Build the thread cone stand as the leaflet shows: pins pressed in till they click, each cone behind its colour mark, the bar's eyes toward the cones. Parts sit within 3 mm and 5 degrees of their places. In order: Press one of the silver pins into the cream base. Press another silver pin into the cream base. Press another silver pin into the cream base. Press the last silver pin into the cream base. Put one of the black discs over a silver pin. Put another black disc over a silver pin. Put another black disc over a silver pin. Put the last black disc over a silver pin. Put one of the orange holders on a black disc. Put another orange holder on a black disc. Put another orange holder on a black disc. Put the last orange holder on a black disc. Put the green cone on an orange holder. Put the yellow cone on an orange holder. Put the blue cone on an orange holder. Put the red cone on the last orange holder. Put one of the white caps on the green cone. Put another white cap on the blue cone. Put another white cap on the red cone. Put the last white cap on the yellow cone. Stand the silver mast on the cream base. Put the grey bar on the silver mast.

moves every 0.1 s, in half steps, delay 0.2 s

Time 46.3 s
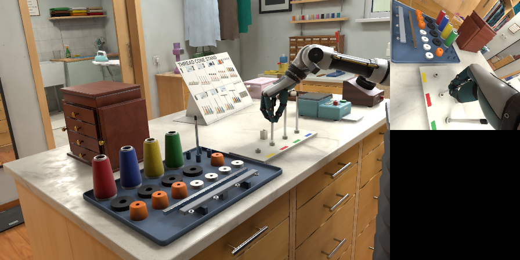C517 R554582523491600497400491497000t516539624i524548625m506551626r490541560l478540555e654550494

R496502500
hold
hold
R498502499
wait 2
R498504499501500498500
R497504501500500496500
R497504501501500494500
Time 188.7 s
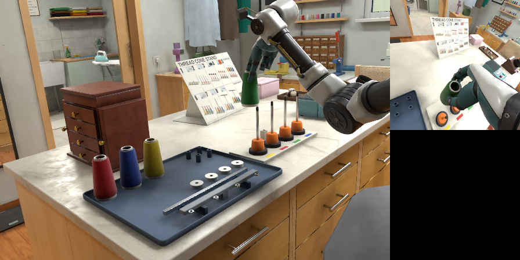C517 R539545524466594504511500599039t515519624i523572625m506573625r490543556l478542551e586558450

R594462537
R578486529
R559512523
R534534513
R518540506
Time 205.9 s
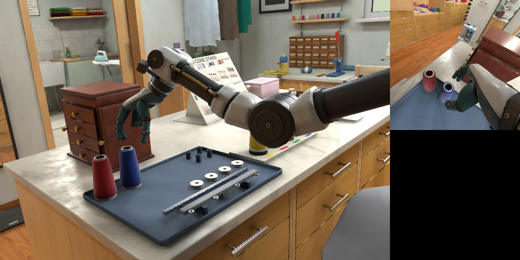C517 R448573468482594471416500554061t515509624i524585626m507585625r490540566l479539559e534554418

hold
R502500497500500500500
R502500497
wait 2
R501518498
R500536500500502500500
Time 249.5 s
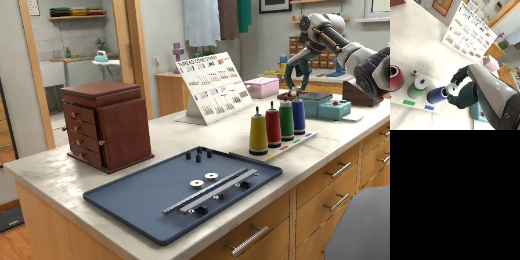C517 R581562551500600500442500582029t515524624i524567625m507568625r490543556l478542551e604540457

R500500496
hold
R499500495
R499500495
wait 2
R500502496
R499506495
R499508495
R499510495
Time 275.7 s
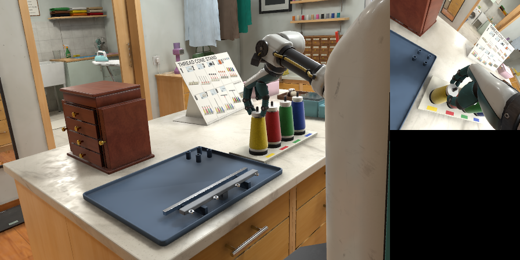C517 R538571509500600501442499581030t515521624i524565626m506566625r490543556l478542551e582548418

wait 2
Rt501506499i499497499m500498499
R503504499t499500500i500499500m500499500
Rt500498500i500502500m500502500
R504500498t500496500i500504500m500505500
R501482494t501493500i500512500m500510500r500499502l500499501
R497464489t501496500r501497503l501498505
R486462473501498498500t501500500i500507500r500499505l500499503
R474474454502498497500r500499503l501498505
R460500435504496493500r500501505l500499504
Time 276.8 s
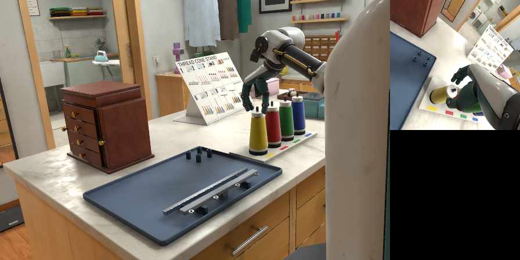C517 R538567508500600501442499581046t515514625i524575626m507575625r490542558l478541553e582547419

R452524421504496493500t500501500r500499505
R449540412504494493500
R450542411506494494500r500500502l501500501
R451542413506494494500t500501500r500500501
R450544415505494496500
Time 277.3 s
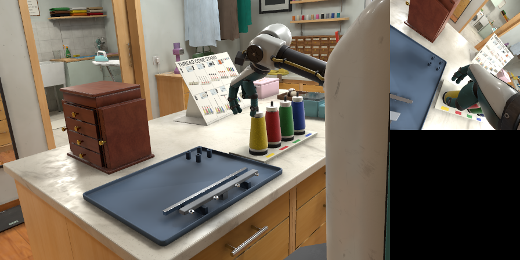C517 R526567491506600505439500579045t515517624i524577626m507577625r490540565l478539558e593546415

R447544416503494495500l500500501
R447544416504496493500
R446542415506494494500
R446540417506494494500
R446542417506494494500
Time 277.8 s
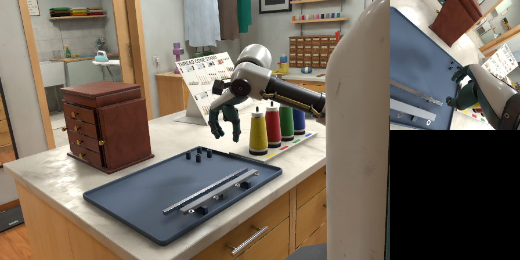C517 R511578470511599510435499576044t515517624i524577626m507577625r490540566l479539560e588563409

R445544416504494493500
R448544419505494491500
R451540422504496493500
R461532440503496495500
R473524459502498497500
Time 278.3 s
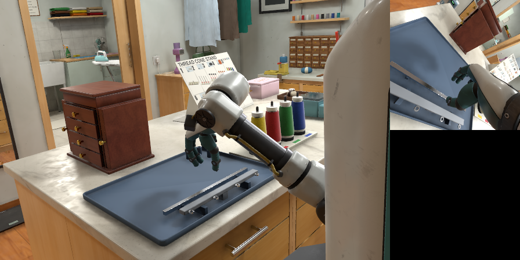C517 R497587450515598515432499573044t515517624i524577626m507577625r490540566l479539560e560590388

R489516480
R500508493501500498500
hold
hold
hold
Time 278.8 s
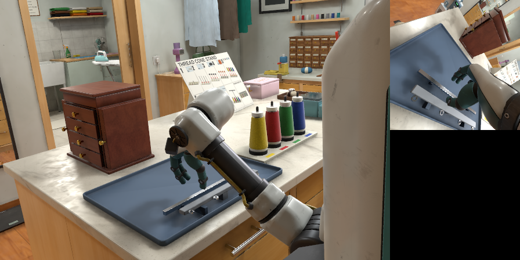C517 R489593438518597518430500571044t515517624i524577626m507577625r490540566l479539560e546596374

hold
hold
hold
R505502503
R506502506
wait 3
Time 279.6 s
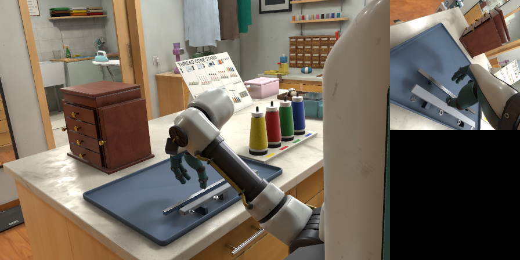C517 R489593438519597518430500571044t515517624i524577626m507577625r490540566l479539560e546596374

R505506503t500512500i500487500m500488500
R505510503
R505514503t500511500i500493500m500489500
R505512503t500504500i500496500
R505512503t500502499i499497499m500499499
R504512505t500506498i499494499m500497499r500500498l500500498
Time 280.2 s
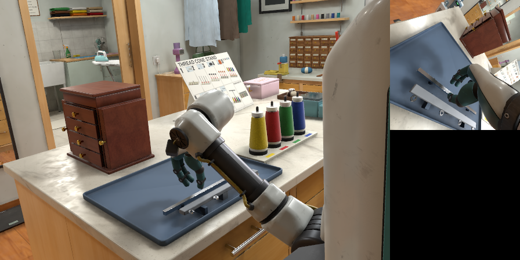C517 R489594439519597518430500571024t515527625i524566626m507566625r490540566l479539560e547596374

R504514505t500501500i500499500m500499500r500500501l500499500
R505514503m500500501r500500501
R505520503l500500501
R505526503i500501500
R504528500
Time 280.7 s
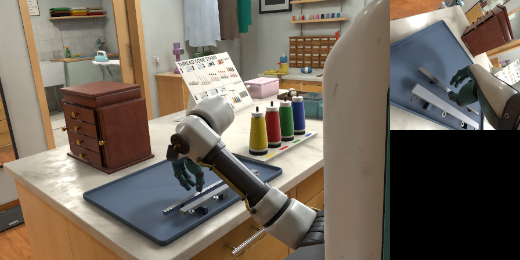C517 R489596439519597518430500571015t515532624i524562625m507562625r490540565l478539559e548596373

R504522500
R503514502l501500500
hold
hold
hold
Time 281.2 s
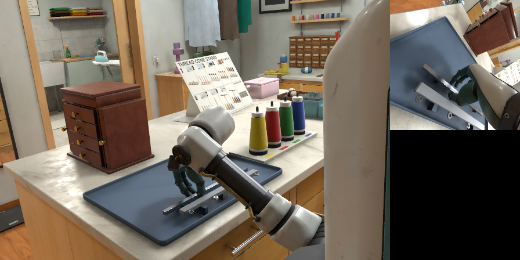C517 R489602439519597518430500571018t515531624i524563626m507563625r490540566l478539560e550598371

R506504501t500505500i500494500m500495500
hold
Rt500505500i500494500m500495500
R503502502t499500500i500494500m500494500
Rt500499500i500494500m500495500
Ri500496500m500494500
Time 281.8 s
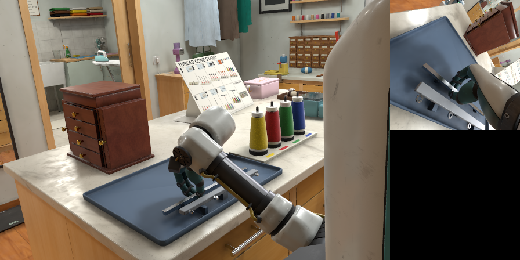C517 R489602439519597518430500571009t515534625i524557626m507558625r490540566l479539560e550598371

Rt501511497i499496498m499497498r500500499
Rt503528490i497489495m499491495r500500497l500500498
Rt505541480i495483491m498485490
Rt505541478i495480490m499482489r500500497l501500497
Rt505541477i495478489m497481488r500500497
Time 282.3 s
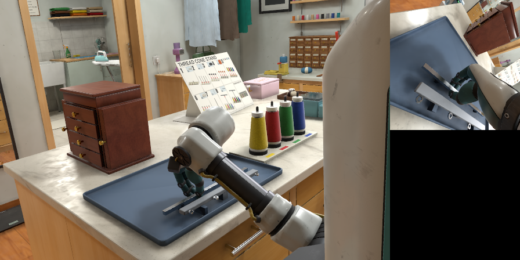C517 R489602439519597518430500571005t515534625i524554626m506555625r490540565l479539559e550598371

Rr500500497l501501497
Ri495479490r500500497
Rr500500497l500500498
Rl500500498
R503500502r500501497l500500498
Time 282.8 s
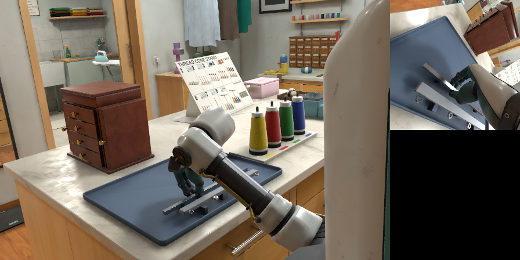C517 R489602439519597518430500571004t515536624i524554626m507555625r490540560l479540554e550598371

R503486502
R504468505501500503500t506540478l500501498
R507456516500504507500
R511450529499512513500m498480488r499501499
R513438545500520521500
R514426555499526525500
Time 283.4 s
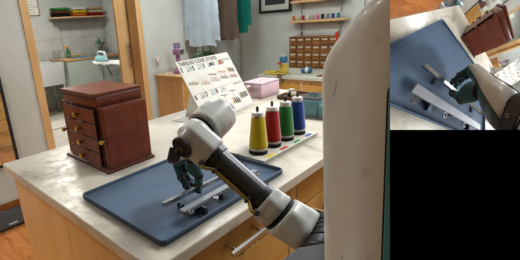C517 R489596440517597518431498572004t515536624i525554626m507555625r490541557l479541552e550596374

R516422560499528530500m499480488r500501499l500501500
R516424563499528530500
R515434562500524528500
R511444560499522525500
R510456554500518523500
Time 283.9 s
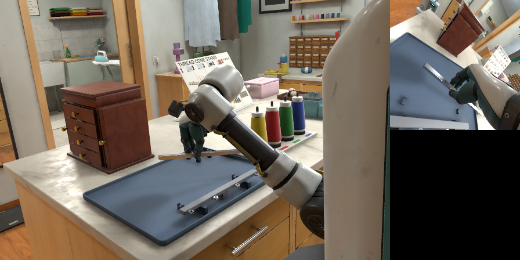C517 R490578453499599515449486585004t515536624i525554626m506555625r490542556l478542551e556587392

R507464551500514521500
R507464560499516525500
R506458573501520531500
R506458585501520533500
R503460590500520535500
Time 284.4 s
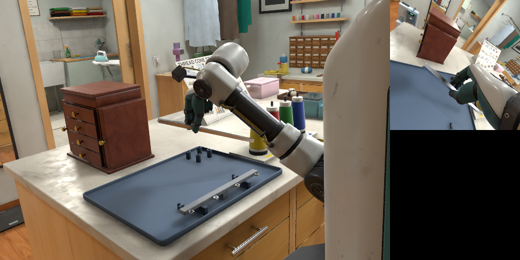C517 R490566468481597516468479592004t515536624i525554626m506555625r490543556l478542551e561578403

R504462593500520535500i494478489
R503466590502520536500
R512470586502520536500
R521472582502520536500
R534476576503522534500
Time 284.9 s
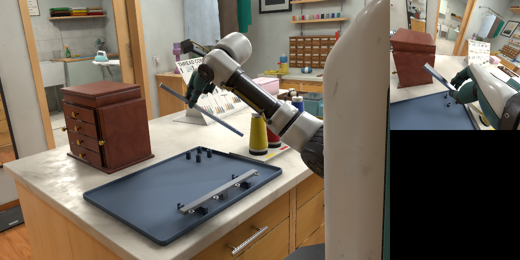C517 R489555490456587521492473596004t515536624i524554626m506555625r490543556l478542551e561568410

R544480572503524534500
R556484567502524532500
R566486562502524532500
R579490556503526530500
R588494552505528531500
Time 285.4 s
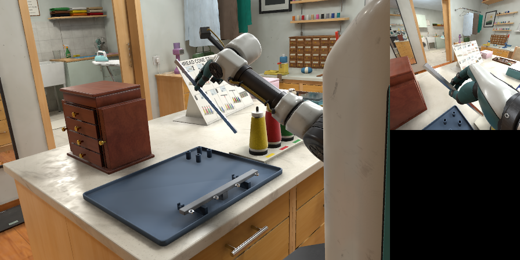C517 R495548509438572531516473595004t515536624i524554626m506555625r490543556l478542551e565563414

R595494547503528530500
R601496545503528530500
R604496545503528530500
R601498545503528530500
R601496545503528530500
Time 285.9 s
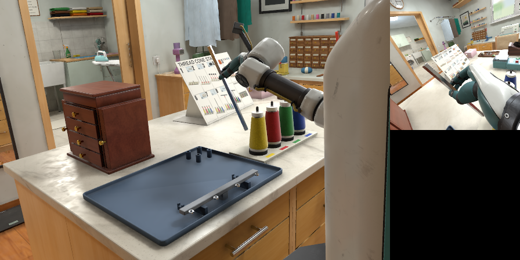C517 R516544523431553549544479587004t515536624i524554626m506555625r490543556l478542551e580558415

R597498543503526530500
R592504540503526527500
R584508535502524524500
R559516526502516517500
R537518517501510510500
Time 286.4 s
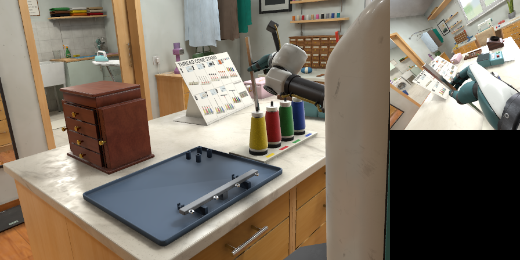C517 R543542536434532568570492571004t515536624i524554626m506555625r490543556l478542551e588553415

R517516507
R508508502501502503500
hold
hold
hold
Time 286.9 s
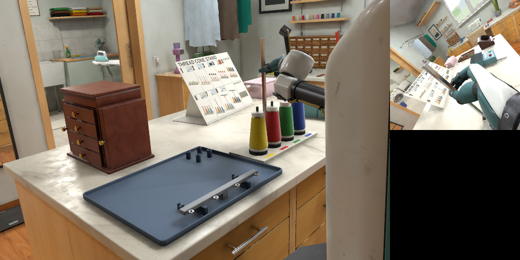C517 R551544540437526574576498565004t515536624i524554626m506555625r490543556l478542551e587553415

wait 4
R501504498
hold
hold
R504502500
hold
